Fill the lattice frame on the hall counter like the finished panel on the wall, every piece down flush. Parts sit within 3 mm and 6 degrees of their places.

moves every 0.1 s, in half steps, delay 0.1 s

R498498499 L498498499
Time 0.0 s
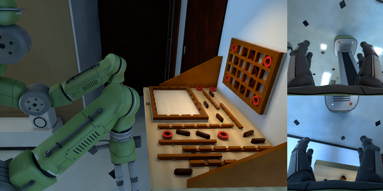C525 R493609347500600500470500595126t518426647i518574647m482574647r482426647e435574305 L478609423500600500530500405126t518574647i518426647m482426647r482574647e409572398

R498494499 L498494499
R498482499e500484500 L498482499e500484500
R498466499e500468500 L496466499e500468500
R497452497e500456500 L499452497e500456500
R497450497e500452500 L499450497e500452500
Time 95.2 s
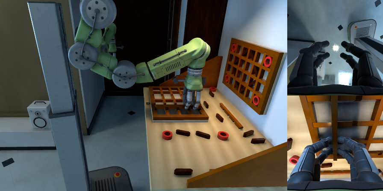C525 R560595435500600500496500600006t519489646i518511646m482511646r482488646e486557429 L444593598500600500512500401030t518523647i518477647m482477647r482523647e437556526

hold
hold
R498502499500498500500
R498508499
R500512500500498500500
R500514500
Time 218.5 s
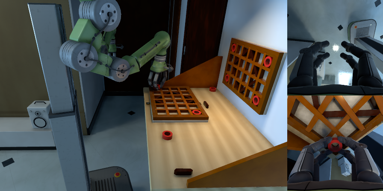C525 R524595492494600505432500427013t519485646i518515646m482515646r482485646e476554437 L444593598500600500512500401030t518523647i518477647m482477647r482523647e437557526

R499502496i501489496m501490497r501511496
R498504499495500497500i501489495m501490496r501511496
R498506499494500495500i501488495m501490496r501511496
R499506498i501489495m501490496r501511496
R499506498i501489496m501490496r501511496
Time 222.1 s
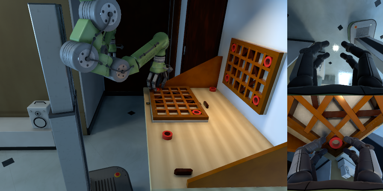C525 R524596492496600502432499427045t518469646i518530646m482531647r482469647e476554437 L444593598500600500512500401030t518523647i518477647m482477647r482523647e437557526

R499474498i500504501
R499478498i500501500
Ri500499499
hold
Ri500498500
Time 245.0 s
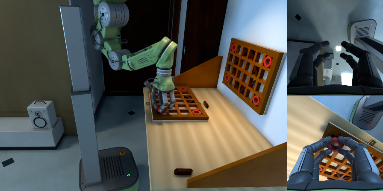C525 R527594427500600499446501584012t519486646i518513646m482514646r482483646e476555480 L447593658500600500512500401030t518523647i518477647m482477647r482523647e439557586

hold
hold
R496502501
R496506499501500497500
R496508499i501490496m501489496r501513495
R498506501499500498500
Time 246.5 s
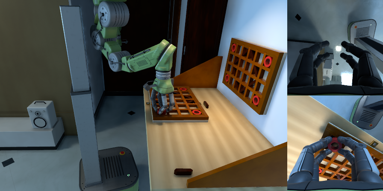C525 R527596427502600500446501584012t519486646i518513646m482514646r482484646e475557480 L447593658500600500512500401030t518523647i518477647m482477647r482523647e439557586

Rt500499500i500501500m500501500r500499500
Rt500498500i500502500m500502500r500498500
Rt500498500i500502500m500502500r500498500
Rt500494500i500507500m500506500r500494500
Rt499487500i500514500m500513500r500487500
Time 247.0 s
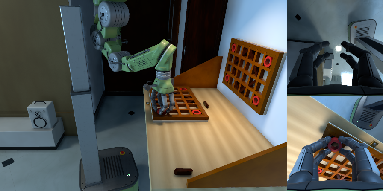C525 R527596427502600500446501584017t519483646i518516646m482517646r482481646e475557480 L447593658500600500512500401030t518523647i518477647m482477647r482523647e439557586

Rt499488500i500514500m500513500
Rm500509500r500493500
Ri500504500
hold
hold
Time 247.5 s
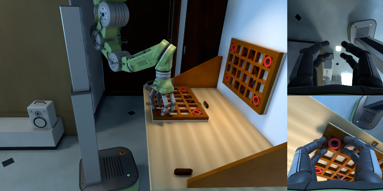C525 R527596427502600500446501584045t518470646i518531646m482531646r482469646e475557480 L447593658500600500512500401030t518523647i518477647m482477647r482523647e439557586

hold
R517488493500492500500t500505500i500495500m500495500r500505500
R536478487500482500500t500510500i500489500m500489500r500510500
R552480486501474502500t500511500i500488500m500488500r500511500
R564490489503468501500t500501500i500497500m500497500r500503500
R569494493503466501500t500505499i500492498m500492498r500508498
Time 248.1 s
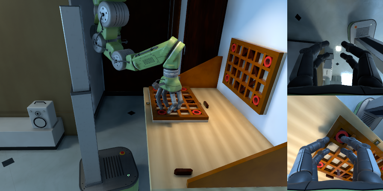C525 R535593425500600501434500575025t518479646i518521647m482521647r482478646e481554476 L447593658500600500512500401030t518523647i518477647m482477647r482523647e439557586

R567498500500466500500t500503500i500497500m500497500r500503500
R566498509500466500500t500502499i500496499m500496499
R566498517500466500500t500504499i500493498m500493498r500506499
R567498525500466500500t500499500i500501500m500501500r500499500
R564498532500466500500t500503500i500497499m500497499r500504499
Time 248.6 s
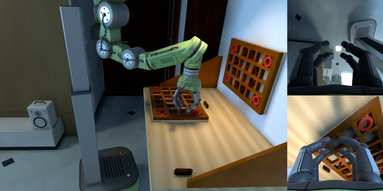C525 R554592427498600502414497550016t518483645i518515645m482515645r482484645e494550469 L447593658500600500512500401030t518523647i518477647m482477647r482523647e439557586

R562498539500466500500t500499501i500504502m500504502r500498501
R562498546500466500500i500499500m500499500r500502500
R563498554500466500500t500503499i500494498m500494498r500507498
R563498562500466500500t500499501i500502501m500502501r500498501
R561498569501466502500r500497501
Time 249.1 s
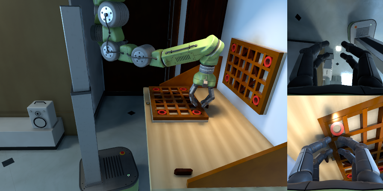C525 R572593439495600501402495520013t518484645i518513645m482513645r482487645e505547469 L447593658500600500512500401030t518523647i518477647m482477647r482523647e439557586

R560500573501468502500t500498501m500505502
R550504566502474499500e534486521
R536508554501480497500
R518506530499488498500
R502504508
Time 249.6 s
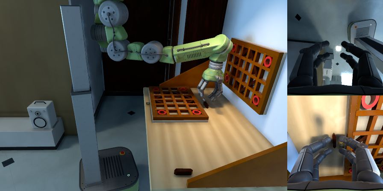C525 R586594456494600500400494495020t518482647i518518647m482518647r482483646e516543475 L447593658500600500512500401030t518523647i518477647m482477647r482523647e439557586

R497502499
R495500497502502499500
R497498499
hold
hold
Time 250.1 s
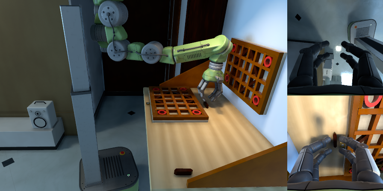C525 R586595456494600500400494495020t518482647i518518647m482518647r482483646e516544475 L447593658500600500512500401030t518523647i518477647m482477647r482523647e439557586

hold
R496512501500500492500
R494524500500500487500
R494532500500500492500e480522504
R498532501499500496500
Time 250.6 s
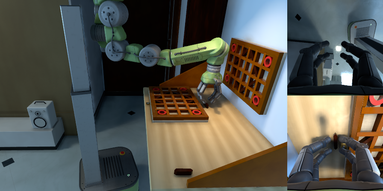C525 R586597456499600500400499495020t518482647i518518647m482518647r482483646e513548475 L447593658500600500512500401030t518523647i518477647m482477647r482523647e439557586

R498522501
R498506501
hold
R498498501
Rt500503500i500497500m500497500r500502500
Rt500505500i500495500m500495500r500504500
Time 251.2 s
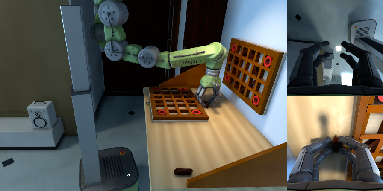C525 R586602456500600499400500495020t518482647i518518647m482518647r482483646e512549476 L447593658500600500512500401030t518523647i518477647m482477647r482523647e439557586

Ri500495500
Rt500505500i500495500m500495500r500504500
Rt500505500i500495500m500495500r500504500
Rt501500500i500499500m500495500r500504500
Rt500502499i500496498m500496498r500503499
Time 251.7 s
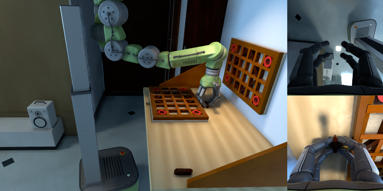C525 R586602456500600499400500495009t518488647i518513647m482513647r482487647e512549476 L447593658500600500512500401030t518523647i518477647m482477647r482523647e439557586

Rt500506497i500490496m500492496r500507497
Rt500510496i500486494m500488494r500512494
Rt500510496i500486494m500487494r500513494
R497494499
R497478499
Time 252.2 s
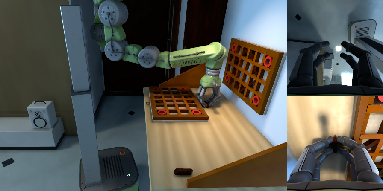C525 R586602456500600499400500495007t519489646i518512647m482511646r482488646e512549476 L447593658500600500512500401030t518523647i518477647m482477647r482523647e439557586

R496460499
R486458496500508500500m500488495
R474468491500516500500
R462478485500524500500
R452486479500530500500
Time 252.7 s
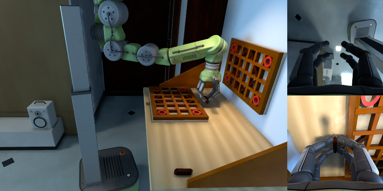C525 R584594455500600499400500501007t519489646i518512647m482511646r482488646e510546476 L447593658500600500512500401030t518523647i518477647m482477647r482523647e439557586

R449492476501534502500
R449498476501534502500
R449500478501534502500
R449500478500534500500
R449500478500534500500
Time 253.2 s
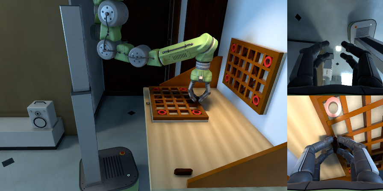C525 R570592449500600500405500531007t519489646i518512647m482511646r482488646e500549475 L447593658500600500512500401030t518523647i518477647m482477647r482523647e439557586

R449500478501532502500
R449498478501532502500
R449500478501532502500
R456502480501528502500
R466504483500522500500
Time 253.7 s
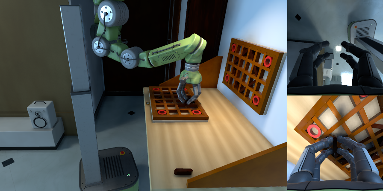C525 R557592443500600500419500559007t519489646i518512647m482511646r482488646e491551476 L447593658500600500512500401030t518523647i518477647m482477647r482523647e439557586

R481504491500514500500
R492504496
R498504501
hold
hold
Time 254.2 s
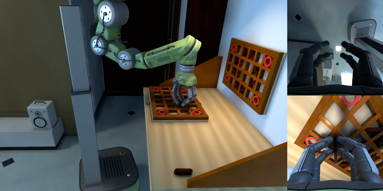C525 R553594441500600500426500568007t519489646i518512647m482511646r482488646e488553477 L447593658500600500512500401030t518523647i518477647m482477647r482523647e439557586

hold
R498502501498498501500
R498506501497496499500
R498508501
R497508499
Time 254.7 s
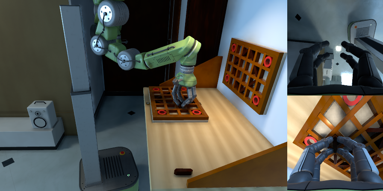C525 R553595441500600499425501566007t519489646i518512647m482511646r482488646e488553477 L447593658500600500512500401030t518523647i518477647m482477647r482523647e439557586

R497506499
R498504501
R498502501
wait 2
Rt500507497i500490496m500491496r500509496
Rt500502499i500497499m500497499r500503499
Rt500499500i500501500m500501500r500499500
Rt500499500i500501500m500501500r500499500
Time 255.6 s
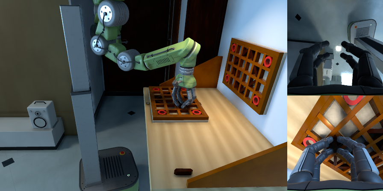C525 R553596441501600499425501566008t519488646i518512647m482511646r482487646e487554477 L447593658500600500512500401030t518523647i518477647m482477647r482523647e439557586

Rt500498500i500502500m500502500r500498500
Rt500498500i500502500m500502500r500498500
Rt500494500i500506500m500506500r500494500
Rt500489500i500511500m500511500r500489500
Rt500490500i500511500m500511500
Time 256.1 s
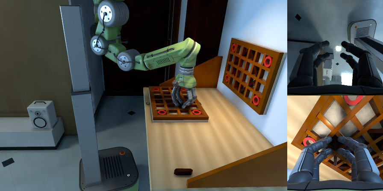C525 R553596441501600499425501566018t519483647i518517647m482516647r482483646e487554477 L447593658500600500512500401030t518523647i518477647m482477647r482523647e439557586

Rt500493500
hold
Ri500501500
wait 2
R497484499
R497472499
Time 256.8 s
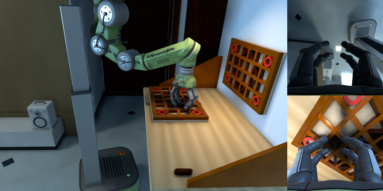C525 R553596441501600499425501566036t519474647i518526647m482526647r482474646e487554477 L447593658500600500512500401030t518523647i518477647m482477647r482523647e439557586

R498480501
hold
hold
hold
B496498500
